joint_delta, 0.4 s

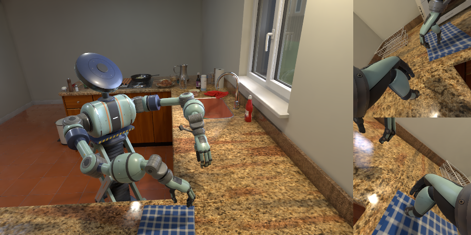R joints 75 14 -48 52 61 -71 -13, 746 -97 75, 1 0 -100, 77 64 1, 38, tips 15 20 124, 21 74 125, 4 73 125, -12 75 122. L joints 100 34 -96 81 85 -53 21, 681 120 126, 3 -2 -100, -86 50 -3, 39, tips 15 -20 124, 21 -74 125, 4 -74 125, -12 -75 122. Torso joints 387. Camera 1242 -621 771, -64 66 -39, 73 68 -3

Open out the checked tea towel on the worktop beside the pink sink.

R484500499499495521492500t500500500i500500500m500500500r500500500 L500500500499501500499501t500500500i500500500m500500500r500500500
